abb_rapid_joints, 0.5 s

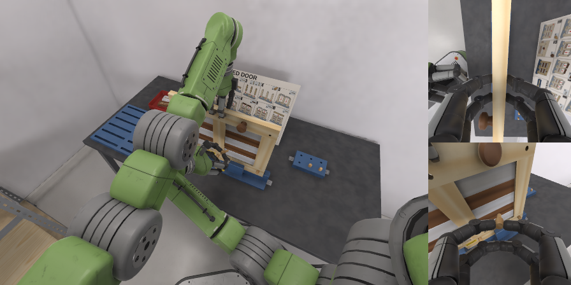R joints -43 -10 57 59 63 141 -57, 500 -96 946, 43 -74 -52, -89 -44 -10, 8, tips 20 -12 130, 18 12 131, -18 5 130, -18 -5 130. L joints -30 63 28 19 125 142 -60, 617 -113 1055, 0 0 -100, 82 -57 0, 15, tips 19 15 145, 18 -16 146, -18 -16 146, -18 15 146. Torso joints 689. Base. Head -9 52. Camera 109 -12 1529, 61 -9 -78, -15 -99 0
T_ROB_R: MoveAbsJ [-42.9,-9.6,57.4,59.2,62.9,141.2,-56.8], vmax, fine, tool0;
T_ROB_R: g_MoveTo 8.2;
T_ROB_R: Set_thumb [20.1,-11.9,130.2];
T_ROB_R: Set_index [18.4,12.3,130.6];
T_ROB_R: Set_middle [-18.4,4.6,129.9];
T_ROB_R: Set_ring [-18.4,-5.0,130.1];
T_ROB_L: MoveAbsJ [-30.1,63.2,27.5,19.3,124.9,141.7,-60.0], vmax, fine, tool0;
T_ROB_L: g_MoveTo 14.8;
T_ROB_L: Set_thumb [18.5,14.8,145.5];
T_ROB_L: Set_index [18.4,-16.0,146.0];
T_ROB_L: Set_middle [-18.4,-16.0,146.1];
T_ROB_L: Set_ring [-18.4,14.9,145.8];
Set_torso [688.7];
Set_base [0.0,0.0,0.0];
Set_head [-8.6,51.6];

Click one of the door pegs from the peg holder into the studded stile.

T_ROB_R: MoveAbsJ [-48.6,11.3,42.5,46.7,66.0,121.3,-45.5], vmax, fine, tool0;
T_ROB_R: g_MoveTo 0.0;
T_ROB_R: Set_thumb [18.3,7.6,115.8];
T_ROB_R: Set_index [17.4,-17.5,106.6];
T_ROB_R: Set_middle [-18.4,-23.2,105.9];
T_ROB_R: Set_ring [-18.4,23.1,106.0];
T_ROB_L: MoveAbsJ [-30.0,63.1,27.7,19.3,124.9,141.8,-60.1], vmax, fine, tool0;
T_ROB_L: g_MoveTo 0.6;
T_ROB_L: Set_thumb [18.5,-14.8,128.0];
T_ROB_L: Set_index [18.4,28.8,114.2];
T_ROB_L: Set_middle [-18.4,28.9,115.1];
T_ROB_L: Set_ring [-18.4,-27.7,117.3];
